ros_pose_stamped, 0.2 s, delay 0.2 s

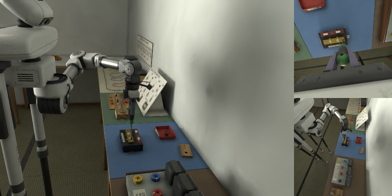R 588 105 232, 1 0 -100, 14 -99 1, 31. Base. Camera 491 -907 709, 16 92 -37, 99 -14 7
pose: {position: {x: 0.5883, y: 0.1049, z: 0.2320}, orientation: {x: 0.997, y: 0.072, z: 0.005, w: 0.003}}
gripper: {position: 0.0312}
base: {forward: 0.0000, left: 0.0000, turn_left: 0.000}

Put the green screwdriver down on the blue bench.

pose: {position: {x: 0.5867, y: 0.1056, z: 0.2214}, orientation: {x: 1.000, y: -0.024, z: 0.007, w: 0.003}}
gripper: {position: 0.0217}
base: {forward: -0.0001, left: 0.0000, turn_left: 0.000}
